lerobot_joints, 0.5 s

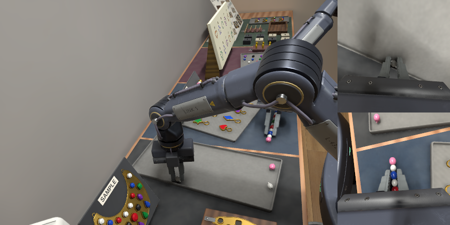R joints 37 35 57 125 -26 34 -57, 350 -46 856, -2 57 -82, 100 4 0, 15. L joints -1 37 -5 81 -19 62 -57, 541 259 862, 0 0 -100, -89 -45 0, 14. Torso joints 426. Base. Camera 205 719 1440, 49 -69 -53, -85 -50 -14
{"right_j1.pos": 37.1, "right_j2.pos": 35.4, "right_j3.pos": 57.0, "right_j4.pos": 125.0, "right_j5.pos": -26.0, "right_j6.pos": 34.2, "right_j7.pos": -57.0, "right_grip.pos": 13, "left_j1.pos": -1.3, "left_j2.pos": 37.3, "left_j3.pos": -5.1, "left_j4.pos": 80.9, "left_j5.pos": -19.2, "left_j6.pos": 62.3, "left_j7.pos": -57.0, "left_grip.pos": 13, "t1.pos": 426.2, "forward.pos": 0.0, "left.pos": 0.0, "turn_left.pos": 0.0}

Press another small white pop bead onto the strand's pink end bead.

{"right_j1.pos": 37.0, "right_j2.pos": 35.5, "right_j3.pos": 56.9, "right_j4.pos": 125.0, "right_j5.pos": -26.1, "right_j6.pos": 34.1, "right_j7.pos": -56.9, "right_grip.pos": 0, "left_j1.pos": -3.4, "left_j2.pos": 38.6, "left_j3.pos": -2.7, "left_j4.pos": 76.5, "left_j5.pos": -20.1, "left_j6.pos": 66.6, "left_j7.pos": -68.8, "left_grip.pos": 11, "t1.pos": 426.3, "forward.pos": 0.0, "left.pos": 0.0, "turn_left.pos": 0.0}
